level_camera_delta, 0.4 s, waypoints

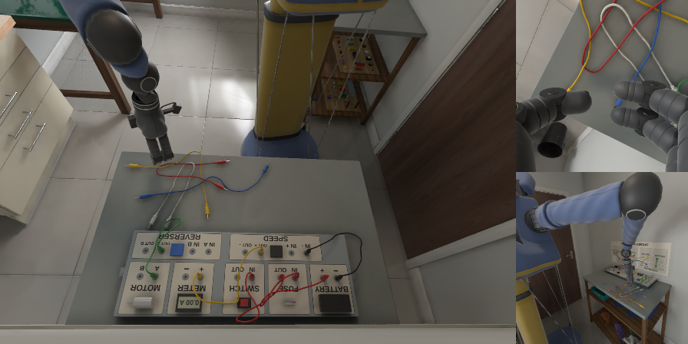R -254 654 453, -11 99 -6, 52 0 -86, 20, tips 0 -22 159, 15 21 160, -15 21 160. Base. Camera 793, 7 86 51, 100 -8 0

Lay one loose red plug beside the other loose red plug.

R544499492497454491499t500500500i500500500m500500500 B500500500
